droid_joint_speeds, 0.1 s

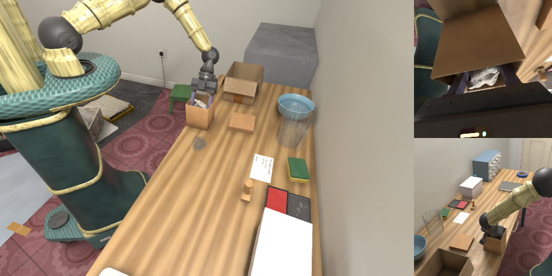R joints -22 70 -39 96 18 47 118, 485 -121 92, -39 -38 -84, 69 -72 0, 67. Torso joints 749. Camera 164 -818 619, 34 65 -68, 90 -44 3

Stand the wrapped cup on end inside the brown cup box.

[-0.05, -0.20, -0.09, 0.11, -0.07, 0.09, -0.05, 0.39, 0.000]
